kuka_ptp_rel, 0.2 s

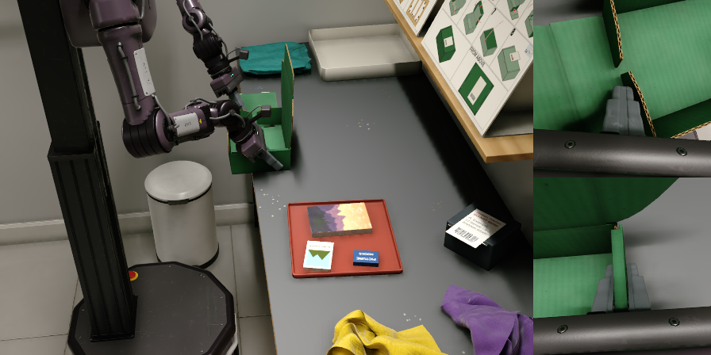R joints 9 25 -75 90 39 -52 43, 403 -49 822, 62 0 -78, -1 -100 0, 9. L joints 25 68 -90 113 0 -26 74, 330 195 849, 41 -31 -86, -38 -91 15, 0. Torso joints 890. Base. Camera 276 -1600 1870, 5 82 -57, 100 -9 -4

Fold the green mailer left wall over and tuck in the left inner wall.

R: GRIP(7.1)
L: PTP_REL {A1 2.19, A2 -3.22, A3 1.86, A4 -0.77, A5 -9.07, A6 -1.97, A7 5.38}
